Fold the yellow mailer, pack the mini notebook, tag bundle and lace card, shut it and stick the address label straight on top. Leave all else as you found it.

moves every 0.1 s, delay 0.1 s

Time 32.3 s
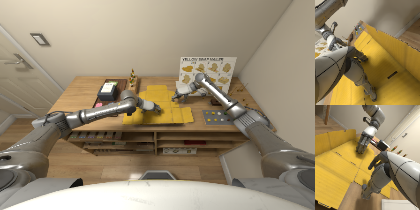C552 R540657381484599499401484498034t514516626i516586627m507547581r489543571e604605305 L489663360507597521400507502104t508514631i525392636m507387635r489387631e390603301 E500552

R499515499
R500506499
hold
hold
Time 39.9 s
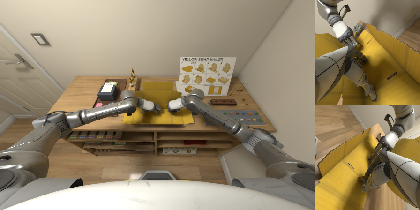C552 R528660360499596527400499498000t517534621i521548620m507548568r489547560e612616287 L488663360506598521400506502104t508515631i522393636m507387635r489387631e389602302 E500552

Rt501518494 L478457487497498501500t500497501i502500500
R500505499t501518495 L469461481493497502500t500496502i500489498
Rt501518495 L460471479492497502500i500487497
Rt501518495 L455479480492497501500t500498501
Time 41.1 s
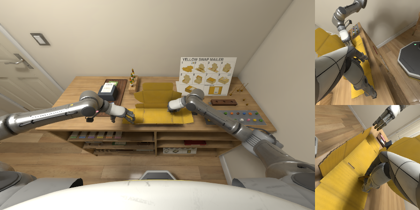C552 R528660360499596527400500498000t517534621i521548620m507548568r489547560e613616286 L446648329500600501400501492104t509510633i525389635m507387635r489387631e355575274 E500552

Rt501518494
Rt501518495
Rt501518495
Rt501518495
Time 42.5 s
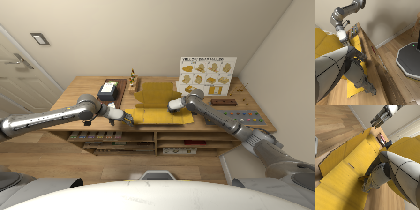C552 R528660360499596527400500498000t517534621i521548620m507548568r489547560e613616286 L445648328500600500400500492092t513484638i526375629m506378634r488382630e355575274 E500552

Rt501518495 Lt517416468i503471476m498459478r494469483
Rt501518495 Li502481481r494472480
Rt501518495 Li501492491m499486488
Rt501518495 Lt502492492i500497497m500498498r499497497
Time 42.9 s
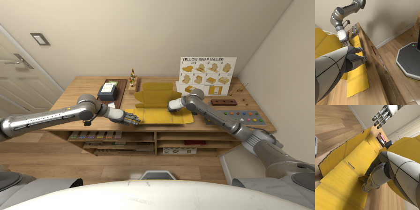C552 R528660360499596527400500498000t517534621i521548620m507548568r489547560e613616286 L445648328500600500400500492044t528403609i529348609m505338614r482349611e355575274 E500552

Rt501518494i503486490 Lt500499498i501507506m500523516r501510509
Rt501518494 Lt499504499i502516514m500583520r503551523
Rt501518495 Lt499510498i502527519m501613478r506598499
Rt501518495 Lt498512497i502520513m501586439r507596448
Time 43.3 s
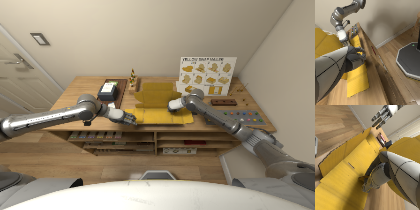C552 R528660360499596527400500498000t517534621i521548620m507548568r489547560e613616286 L445648328500600500400500492007t529401604i530359619m504396636r483382629e355575274 E500552

Rt501518495 Li501514507m501534441r505554434
Rt501518495 Lt499506499i500508504
Rt501518495
Rt501518495 Lt499503501i500503501r500500496
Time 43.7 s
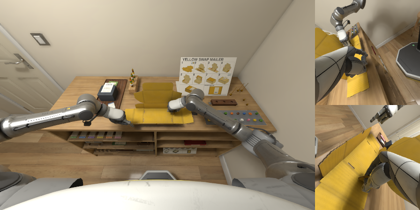C552 R528660360499596527400500498000t517534621i521548620m507548568r489547560e613616286 L445648328500600500400500492000t528412601i531380631m506456572r489460565e355575274 E500552

Rt501518495 L500507499t500502501m500500498
Rt501518495 L500522499t500502501
Rt501518494 L500533500m500500498
Rt501518494 L500537500500500501500
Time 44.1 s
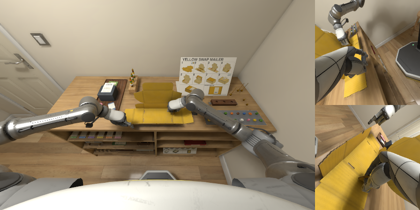C552 R528660360499596527400500498000t517534621i521548620m507548568r489547560e612616286 L445654327500600500400500492000t527414601i531381631m505456571r489460563e356578274 E500552

Rt501518495 L499526508
Rt501518495 L496504526
Rt501518495 L496487537
Rt501518495 L502483534500500500500
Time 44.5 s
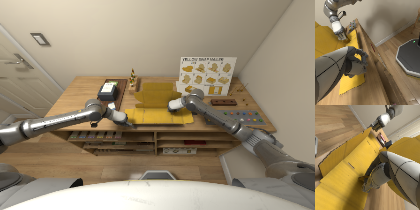C552 R528660360499596527400500498000t517534621i521548620m507548568r489547560e613616286 L444661337500600500400500492000t527414602i531381631m505456571r489460563e360583279 E500552

Rt501518495 L510486527
Rt501518495 L516488523e513501523
Rt501518495 L523490519e515503523
Rt501518495 L530492514i499499500
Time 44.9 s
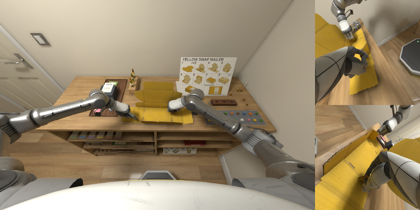C552 R528660360499596527400500498000t517534621i521548620m507548568r489547560e613616286 L450656347500600500400500492000t527414602i531382631m505456571r489460563e365583288 E500552

Rt501518495 L535496507
Rt501518495 L538500498
Rt501518495 L536504489i500497499
Rt501518495 L530506482
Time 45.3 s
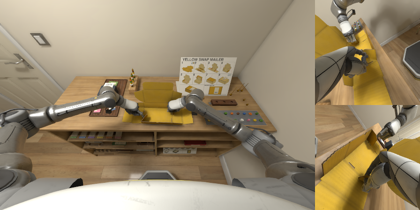C552 R528660360499596527400500498000t517534621i521548620m507548568r489547560e613616286 L463655348500600499400500492000t527414602i530383632m505456571r489460563e371587294 E500552

Rt501518495 L521508480
Rt501518495 L513509480i501498499
Rt501518495 L508506485
Rt501518495 L503503492
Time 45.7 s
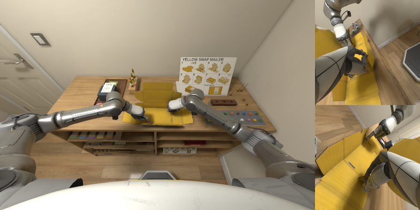C552 R528660360499596527400500498000t517534621i521548620m507548568r489547560e612616286 L471659340500600500400500492000t527414602i530381631m505456571r489460563e374594292 E500552

Rt501518495 L500496499
Rt501518495 L497485504i502499499
Rt501518495 L496475507
Rt501518495 L495472508
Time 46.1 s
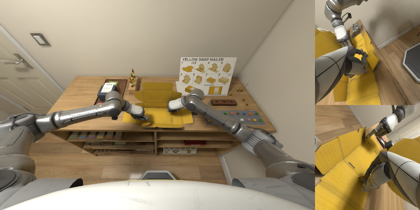C552 R528660360499596527400500498000t517534621i521548620m507548568r489547560e612616286 L470654341500600500400500492000t527414602i531380630m505456571r489460563e373591293 E500552

Rt501518495 L490474509500497500500i500501501
Rt501518495 L482479511500489500500
Rt501518495 L477486511500482500500
Rt501518495 L480494508500480500500
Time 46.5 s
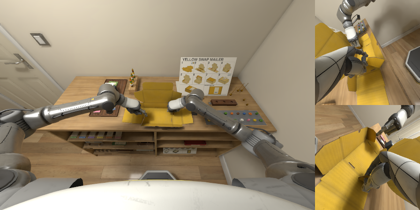C552 R528660360499596527400499498000t517534621i521548620m507548568r489547560e612616286 L464645345500600500402500481000t527414602i531381631m505456571r489460563e370586293 E500552

Rt501518495 L485498505500480500500
Rt501518495 L487500504500481500500
Rt501518495 L487501504500481500500
Rt501518495 L487501505500480501500
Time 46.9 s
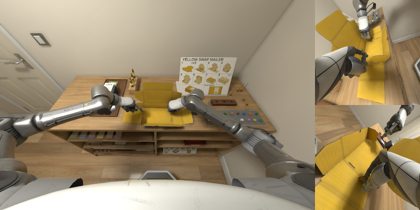C552 R528660360499596527400500498000t517534621i521548620m507548568r489547560e612616286 L457644348501600499413500451000t527414602i531381631m505456571r489460563e365588283 E500552

Rt501518495 L488501505500480501500
Rt501518495 L489501505501481500500
Rt501518495 L489501506501481500500
Rt501518495 L491502508501480501500
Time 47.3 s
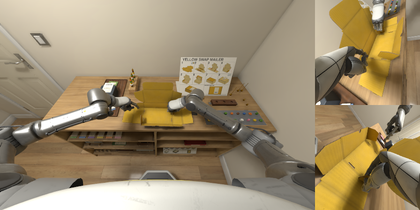C552 R528660360499596527400500498000t517534621i521548620m507548568r489547560e612616286 L452645350501600500428500430000t527414602i531381631m505456571r489460563e365593279 E500552

Rt501518495 L494503514500480501500
Rt501518495 L498506522500480501500
Rt501518495 L502513525501483501500
Rt501518495 L506525518501489501500
